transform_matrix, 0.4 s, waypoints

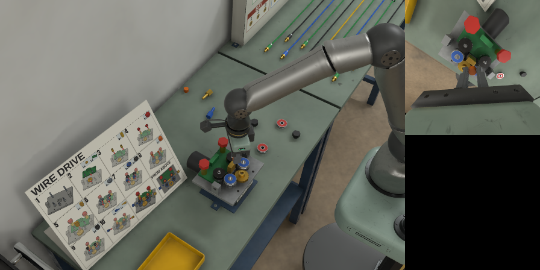R 434 289 166, -1 -1 -100, 70 -71 0, 18. Base. Camera 43 991 1249, 37 -51 -78, -82 -58 -1
matrix: 0.713 0.701 -0.008 0.434 0.701 -0.713 -0.005 0.289 -0.009 -0.002 -1.000 0.166; gripper: 0.018
base: 0.000 0.000 0.000

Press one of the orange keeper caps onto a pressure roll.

matrix: 0.712 0.702 -0.003 0.460 0.702 -0.712 -0.001 0.334 -0.003 -0.002 -1.000 0.144; gripper: 0.000
